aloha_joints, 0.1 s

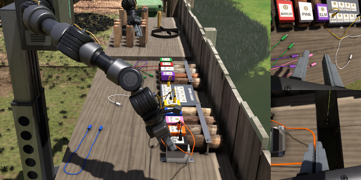R joints 86 54 -125 43 -28 29 -89, 650 -652 1039, 48 9 -87, 18 -98 0, 3. L joints 83 79 -85 116 -58 6 -68, 475 403 1146, 34 -41 -85, -32 -90 31, 27. Torso joints 917. Base. Camera 590 -1634 1701, -6 91 -42, 100 7 0
[1.455, 1.387, -1.483, 2.025, -1.014, 0.103, -1.182, 0.25, 1.509, 0.937, -2.182, 0.743, -0.489, 0.503, -1.548, 0.02, 0.917, 0.000, 0.000, 0.000]

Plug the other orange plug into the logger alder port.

[1.455, 1.387, -1.482, 2.026, -1.014, 0.103, -1.181, 0.25, 1.510, 0.937, -2.182, 0.743, -0.490, 0.503, -1.548, 0.00, 0.917, 0.000, 0.000, -0.001]
